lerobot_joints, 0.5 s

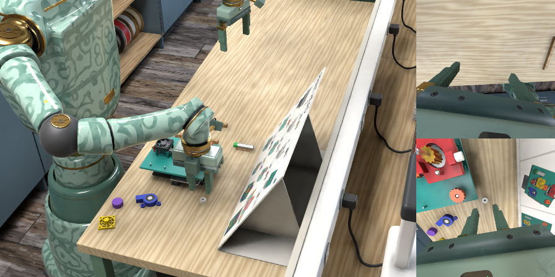R joints 79 42 -83 86 109 -101 -15, 524 -252 60, 0 0 -100, 100 0 0, 32. L joints 95 65 -92 113 122 -105 65, 432 317 151, 1 0 -100, -29 -96 0, 110. Torso joints 357. Base. Camera 973 -1252 1055, -31 73 -61, 94 34 -6
{"right_j1.pos": 78.6, "right_j2.pos": 42.2, "right_j3.pos": -83.3, "right_j4.pos": 86.1, "right_j5.pos": 109.2, "right_j6.pos": -101.4, "right_j7.pos": -14.6, "right_grip.pos": 29, "left_j1.pos": 95.3, "left_j2.pos": 64.9, "left_j3.pos": -92.3, "left_j4.pos": 113.1, "left_j5.pos": 121.5, "left_j6.pos": -105.5, "left_j7.pos": 64.6, "left_grip.pos": 100, "t1.pos": 356.5, "forward.pos": 0.0, "left.pos": 0.0, "turn_left.pos": 0.0}

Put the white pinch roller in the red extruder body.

{"right_j1.pos": 76.5, "right_j2.pos": 41.6, "right_j3.pos": -83.3, "right_j4.pos": 85.0, "right_j5.pos": 106.3, "right_j6.pos": -99.0, "right_j7.pos": -16.0, "right_grip.pos": 29, "left_j1.pos": 95.3, "left_j2.pos": 64.9, "left_j3.pos": -92.3, "left_j4.pos": 113.1, "left_j5.pos": 121.5, "left_j6.pos": -105.5, "left_j7.pos": 64.6, "left_grip.pos": 100, "t1.pos": 356.6, "forward.pos": 0.0, "left.pos": -0.1, "turn_left.pos": 0.0}
